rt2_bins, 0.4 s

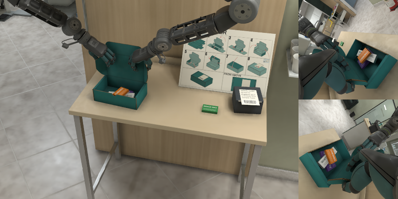R 107 -55 954, 40 11 -91, -29 96 -1, 34, tips 14 25 123, 20 71 125, 4 78 124, -11 89 122. L 91 139 952, 40 -6 -91, 13 99 -1, 39, tips 15 -25 123, 20 -76 126, 4 -82 124, -12 -88 121. Base. Camera -1166 -656 1807, 74 33 -59, 40 -92 -1

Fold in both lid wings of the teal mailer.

0 121 134 128 126 136 89 139 127 114 131 129 134 129 128 129 129 128 121 128 122 121 128 130 136 167 172 127 136 130 128 128 128 128 131 129 128 134 128 128 128 128
